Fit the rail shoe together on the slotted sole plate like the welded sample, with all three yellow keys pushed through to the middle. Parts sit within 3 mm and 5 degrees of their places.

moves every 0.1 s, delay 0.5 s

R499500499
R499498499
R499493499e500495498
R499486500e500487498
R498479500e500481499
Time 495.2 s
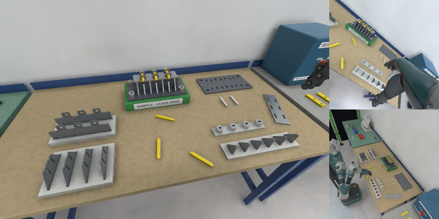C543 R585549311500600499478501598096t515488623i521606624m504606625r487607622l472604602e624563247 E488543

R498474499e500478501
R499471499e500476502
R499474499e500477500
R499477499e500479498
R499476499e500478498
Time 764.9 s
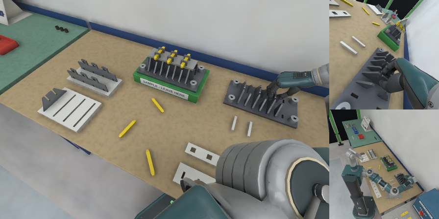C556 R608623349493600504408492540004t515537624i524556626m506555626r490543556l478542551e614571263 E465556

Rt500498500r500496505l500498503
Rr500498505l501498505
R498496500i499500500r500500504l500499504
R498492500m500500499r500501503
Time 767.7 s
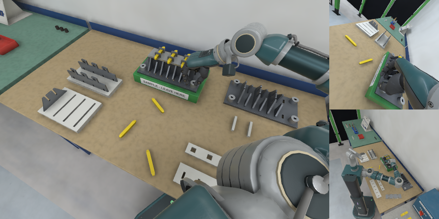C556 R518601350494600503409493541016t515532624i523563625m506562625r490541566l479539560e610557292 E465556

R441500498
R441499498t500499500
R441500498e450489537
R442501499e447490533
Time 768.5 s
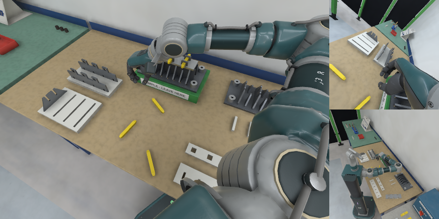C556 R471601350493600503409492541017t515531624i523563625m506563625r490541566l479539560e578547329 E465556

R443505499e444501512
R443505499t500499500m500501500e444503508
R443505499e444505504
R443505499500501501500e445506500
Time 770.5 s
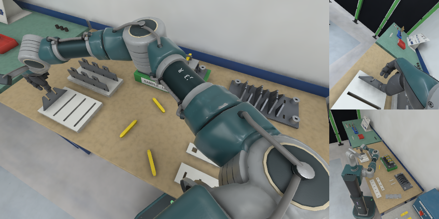C556 R383610351492600503410492543019t515530624i523564625m506564625r490541566l479539560e490553332 E465556

R500517498i500499500m500499500e495506497
R500520498m500501500e495510497
R500518498t500505499i500497500m500498500l500500499e497509497
R500514498t500501500i500499500m500499500l499500500
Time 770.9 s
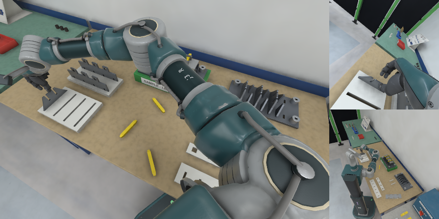C556 R382611351492600504410491543019t515530624i523564625m506564625r490541566l479539560e490554332 E465556

R500505499l499500500
Rl500500501
Rl501500500
Rt500503500i500497500m500497500
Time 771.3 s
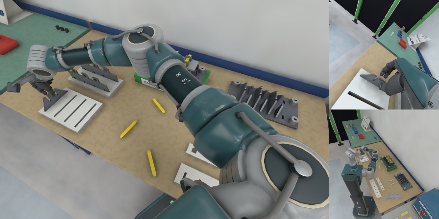C556 R382619351492600503410491543017t515531624i523562625m506564625r490541566l479539560e489558331 E465556

Rt500505500i500495500m500496500
Rt500505500i500495500m500496500
Rt500505500i500494500m500495500
Rt500505500i500495500m500496500
Rt500503500i500494500m500495500
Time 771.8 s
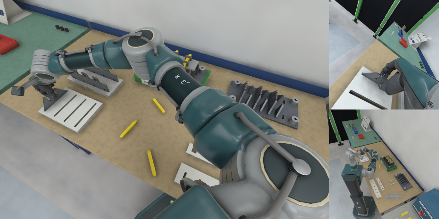C556 R382621351492600504410491543016t515532624i523562625m506563625r490541566l479539560e489559331 E465556

Rt500500499i500499499m500495500
Rt500507498i499496498m500498499
Rt501515495i498494497m499497498r500500498l500500498
Rt502522492i498491497m499495496r500500497
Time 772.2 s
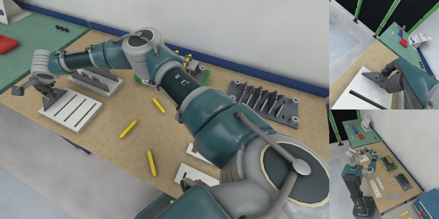C556 R382621351492600504410491543006t515537625i524557626m506558625r490541566l479539560e489559331 E465556

Ri498490496m499493496l501500497
Ri498489496m500492496r500500497
Rr500500497l501501497
hold
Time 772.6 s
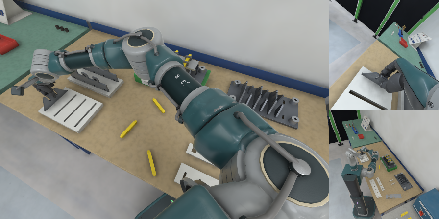C556 R382621351492600504410491543003t515537625i524554626m507554625r490541566l479539560e489559331 E465556

Rr500500497l500500498
Rl500500498
Rr500501497l500500498
hold
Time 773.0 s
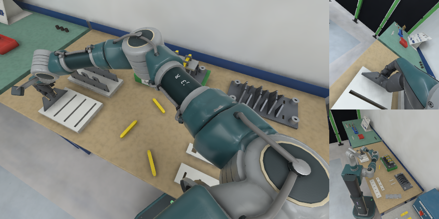C556 R382621351492600504410491543001t515539624i524554626m507555625r490540562l479539556e489559331 E465556

R501499497r499501498l500501498
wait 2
Rr500501499l500501499
R500494498
R500489498
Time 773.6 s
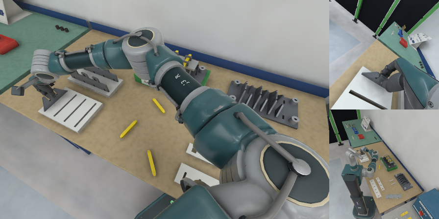C556 R382621351492600504410491544001t515539624i524554626m507555625r491541558l479540553e489559331 E465556

R500483499
R500482499
R499482499
R498485499
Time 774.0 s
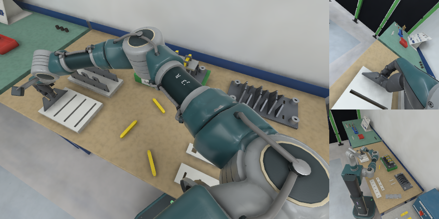C556 R383620351492600504410491543001t515539624i524554626m507555625r490542556l478541551e490558331 E465556

R498491499
hold
hold
R503493498
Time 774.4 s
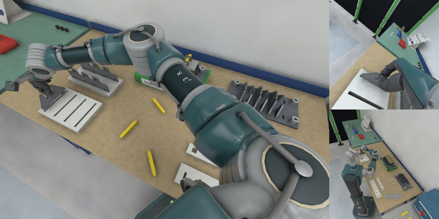C556 R382615351492600504410491544001t515539624i524554626m507555625r490542556l478542551e490556331 E465556

R507487497
R517482496
R528484493e525485513
R540486491
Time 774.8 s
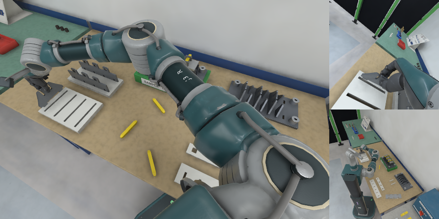C556 R382612351492600504410491543001t515539624i524554626m507555625r490542556l478542551e490555331 E465556

R548488489t503519493r500501500
R553488489
R555489489
R555489488e554492509
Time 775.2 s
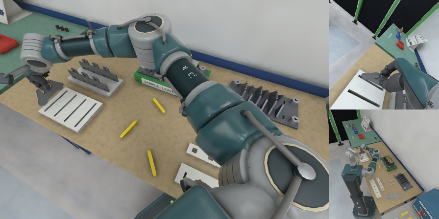C556 R388607350492600504410491544001t515539624i524554626m507555625r490542556l478542551e497550335 E465556

R555490488e553492505
R555490488e552491501
R556491488
R556489489
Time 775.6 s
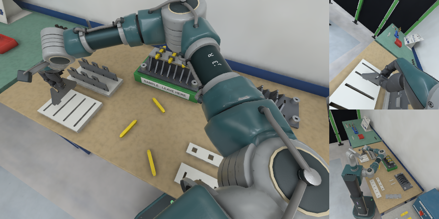C556 R406603347491600504411490544001t515539625i524554626m507555625r490543556l478542551e511545340 E465556

R556490489
R556490490500501500500
R556491490
R556491490e558502477
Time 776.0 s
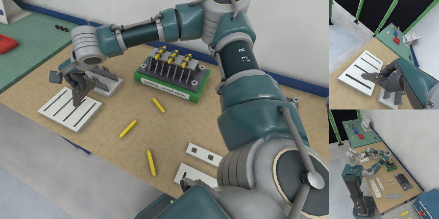C556 R431599342491600504411490544001t515539625i524554626m507555625r490543556l478542551e538542342 E465556

R556492491e557504472
R556492492e559508466
R557493493e558513460
R558493494500500499500
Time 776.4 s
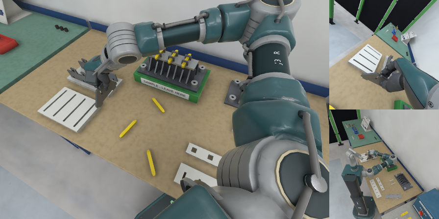C556 R453596338490599504411490545001t515539625i524554626m507555625r490543556l478542551e562543337 E465556

R558494495
R558495496500501499500
R558495497t504519493m499491495
R558495497
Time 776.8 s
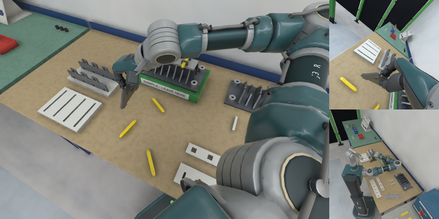C556 R473593336490599503411490545001t515539625i524554626m507555625r490543556l478542551e579544329 E465556

R558496498
R558497499500500499500e521525438
R559498499e514524441
R559498500499501499500e508522448
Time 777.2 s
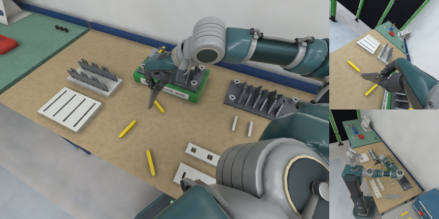C556 R498591334490599503411490545001t515538625i524554626m507555625r490543556l478542551e604555303 E465556

R559499501e505518453
R559498502e501515460
R558499502e499511467
R558500503e498510473
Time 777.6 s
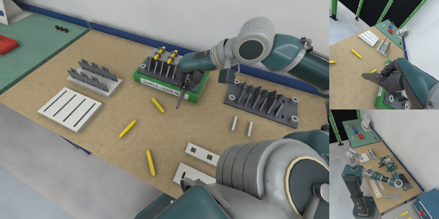C556 R521591334490599503411490545001t515538625i524554626m507555625r490543556l478542551e613565279 E465556

R558501504e498508479
R558501505e498506486
R557501505e499502491
R557501506499501499500e500500495
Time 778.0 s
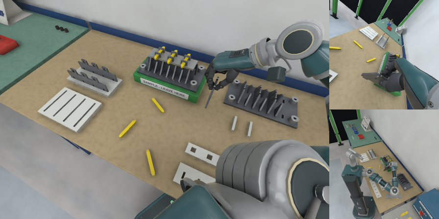C556 R544591335490599502412490546001t516538625i524554626m507555625r490543556l478542551e614572261 E465556

R557501505e501497499
R557501505e501497503
R556501505e501497507
R556502506
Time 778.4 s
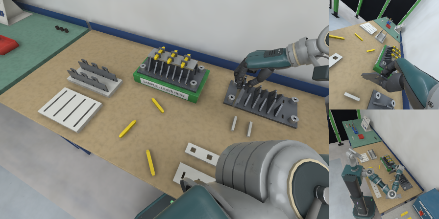C556 R567591337489599502412489545001t516538625i524554626m507555625r490543556l478542551e613574254 E465556

R555503506
R554508506
R551515505
R543528504
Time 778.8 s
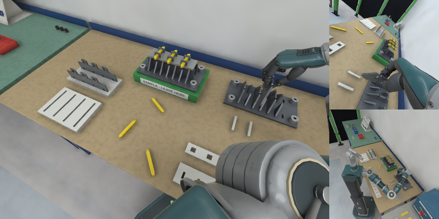C556 R590593339489599502412490546001t516538625i524554626m507555625r490543556l478542551e613574254 E465556

R532537503
R518539501
R507535500
R501527499
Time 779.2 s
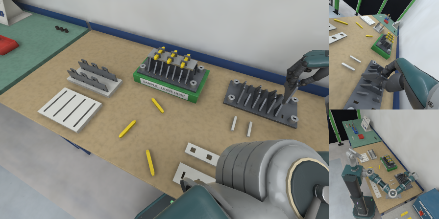C556 R612597342489599502412489546001t516538625i524554626m507555625r490543556l478542551e614571259 E465556

R499518500500501499500
R499508500
hold
hold
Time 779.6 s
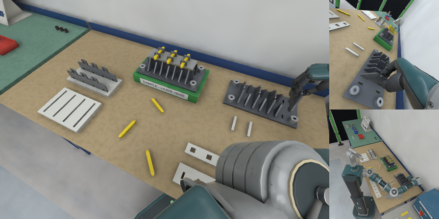C556 R621610343489599502412489546001t516538625i524554626m507555625r490543556l478542551e613573262 E465556

R498498500
hold
hold
hold
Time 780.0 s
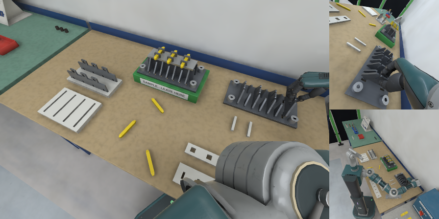C556 R622617343490599502412490547001t516538625i524554626m507555625r490543556l478542551e613575262 E465556

R498498501
R497498502
hold
R498499500
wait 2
R499499500
R499501500499499499500
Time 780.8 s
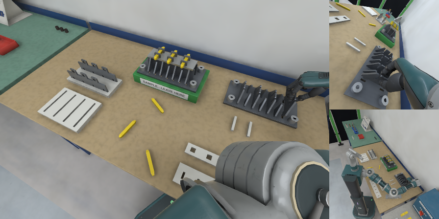C556 R621617344490599502412490547001t516538625i524554626m507555625r490543556l478542551e613575262 E465556

R499503499499499498500
R499504499499499497500
R500504499
R500504499
R499504499500500499500
R498504499
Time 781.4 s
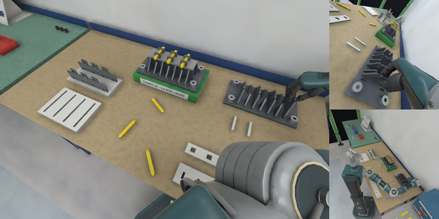C556 R621618343491600501412491546001t516538625i524554626m507555625r490543556l478542551e613575262 E465556

R498503500
R499503500
R499504500
R499504500t504520492m499492496
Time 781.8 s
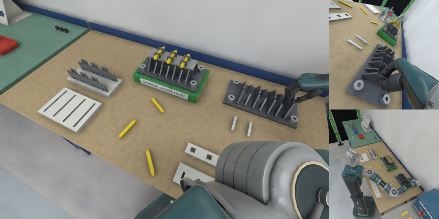C556 R622620343492600501411493546001t516538625i524554626m507555625r490543556l478542551e613575262 E465556

R499503499
hold
hold
R499499500
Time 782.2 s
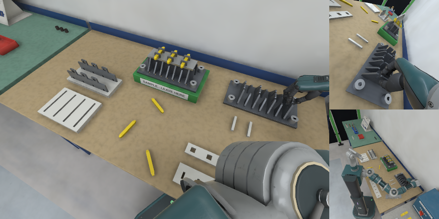C556 R622622343493600501411493546001t516538625i524554626m507555625r490543556l478542551e613576262 E465556

hold
hold
hold
hold
hold
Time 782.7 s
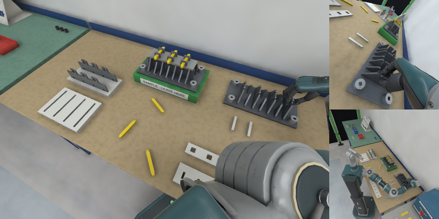C556 R622623343493600501411493546001t515539625i524554626m507555625r490543556l478542551e613576262 E465556

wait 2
Rt502515495i498492497m499494497
Rt501505498i499497499m500498499
Rt500499500i500501500m500501500
Rt500499500m500501500
Rt500499500i500502500m500502500
Rt500498500i500502500m500502500
Rt500495500i500508500m500506500r500499501l500499501
Rt500495500r500500503
Ri499505499r500499504l500499504
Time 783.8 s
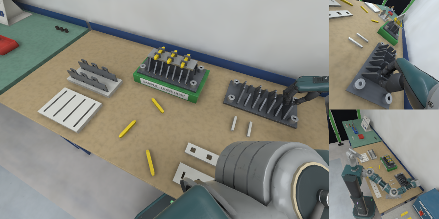C556 R622622343493600501411493546005t515536625i525555626m507556625r490543556l478542551e613576262 E465556

Rr500499503
R498499500m499500500r500497504l501499506
R498495500r500498504
R498490499l501499504
R498482499r500500502l500500502
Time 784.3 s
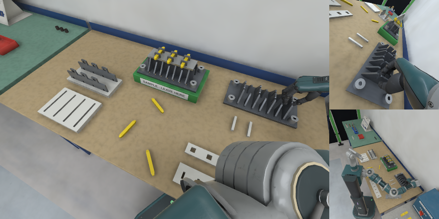C556 R622622343493600501411493546015t515532625i524562626m507562625r490543558l478541552e613576262 E465556

R498475500500500499500r500500502
R497467501500499498500
R497462501500500497500
R496463501499500496500
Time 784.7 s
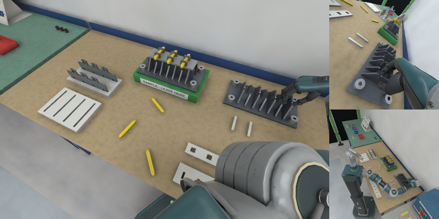C556 R622621343493600501411493546017t515531625i523563625m506562625r490540563l479539558e613576262 E465556

R497468500499500496500
R498476500
R498484500500500499500
R498492501r500500501
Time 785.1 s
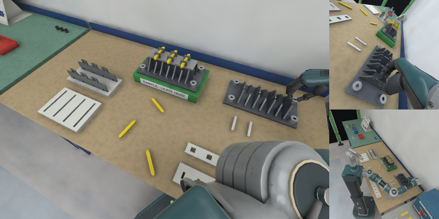C556 R622613343494600501411495546017t515531625i523563625m506562625r490540565l478539559e614573262 E465556

R498497500
hold
hold
B500503497
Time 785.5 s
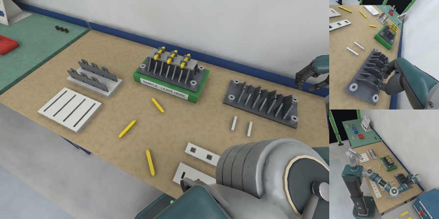C556 R622599343499600500411499546017t515531625i523563625m506562625r490540565l479539559e615567262 E465556

B502513489
B504527477
R496497498500500499500 B506541464
B508552454
B510560446
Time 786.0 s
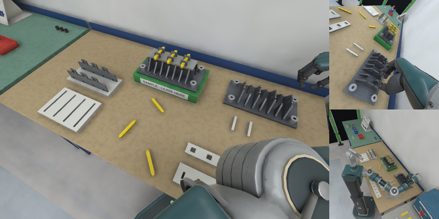C556 R622598343499600500411499546017t515531625i523563625m506562625r490540566l479539559e615567262 E465556

B511565443
B511565442
B511562445
B510555451
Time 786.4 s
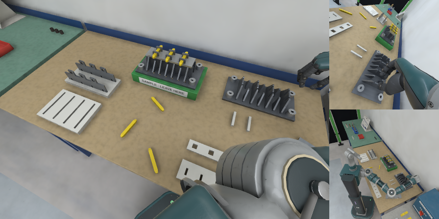C556 R621598343500600500411500545017t515531625i523563625m506562625r490540566l479539559e612566258 E465556

B507545460
B505533470
B503519482
hold
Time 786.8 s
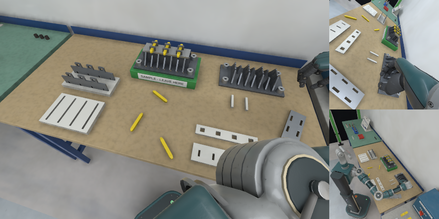C556 R622597343500600500411500545017t515531625i523563625m506562625r490540566l479539559e613567259 E465556

hold
hold
hold
hold
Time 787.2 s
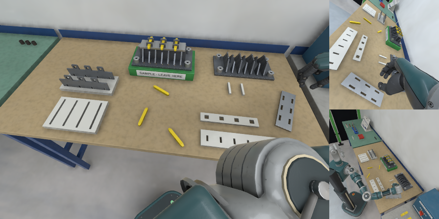C556 R623597344500600500411500546017t515531625i523563625m506562625r490540566l479539559e615567263 E465556

hold
hold
hold
R496494500
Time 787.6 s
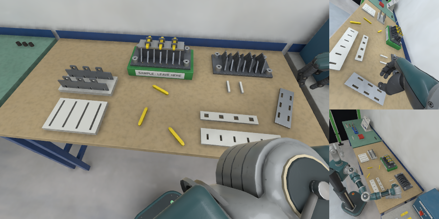C556 R622598343500600500411500545017t515531625i523563625m506562625r490540566l479539559e615566262 E465556

R490489501500501500500
R479488502500503500500
R468492504501505500500
R456497506501507500500
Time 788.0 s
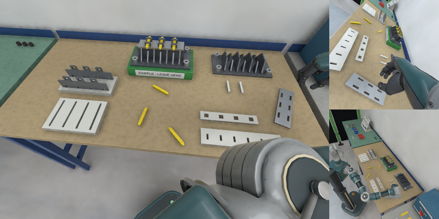C556 R622598343500600500411500546017t515531625i523563625m506562625r490540566l479539559e615566263 E465556

R448501507501508501500
R443503508500509501500
R442503508500509501500
R441504508501509501500e499504500
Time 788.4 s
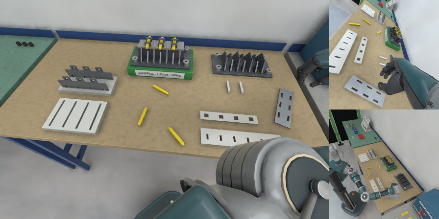C556 R617594344500600500412500548017t515531625i523563625m506562625r490540566l479539559e615567261 E465556

R441504508501509502500e499505504
R441504508501509502500
R441503508501509501500m500501500
R441503507501509501500
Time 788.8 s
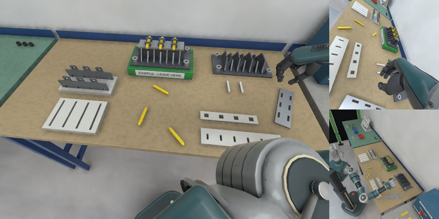C556 R596594346500600500418500558017t515531625i523563625m506562625r490540566l479539559e615568257 E465556

R441503507501509501500e501494521
R441503508501509501500
R440503508501509501500
R440504507501509501500
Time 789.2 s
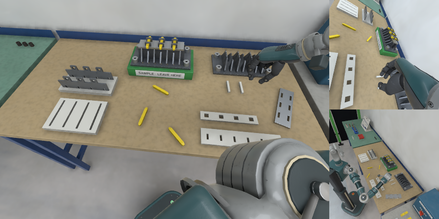C556 R573596349499600501426499568017t515531625i523563625m506562625r490540566l479539559e615568260 E465556

R440504506501509502500e491488546
R440503506501509502500e488489550
R441503506501509501500e481486556
R440504506501509501500e473484560
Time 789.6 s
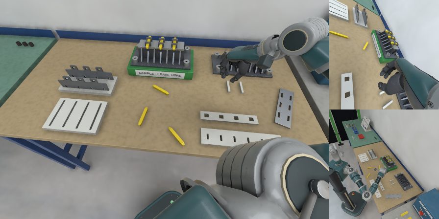C556 R550597352499600502436498577017t515531625i523563625m506563625r490540566l479539559e615563271 E465556

R440504506500510501500
R440503506500510501500
R441503506500509501500i500501500
R441504505501509501500
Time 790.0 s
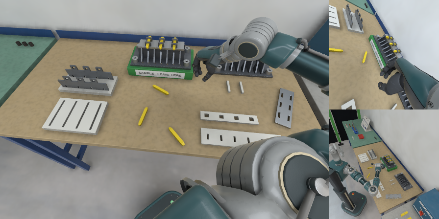C556 R527598355498600503446496584017t515531625i523563625m506563625r490540566l479539559e609558292 E465556

R442503504501509501500
R442503504501509501500e438488542
R442503505501509501500e437488535
R442503505501509501500
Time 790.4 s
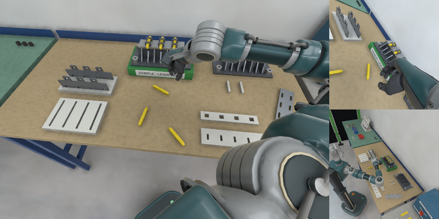C556 R504600358499600504458496591017t515531625i523563625m506563625r490540566l479539559e593550317 E465556

R442503505500509500500t500499499m500501500
R442502505500509500500
R442504504501509500500
R443504505501510500500t500499500e434501507
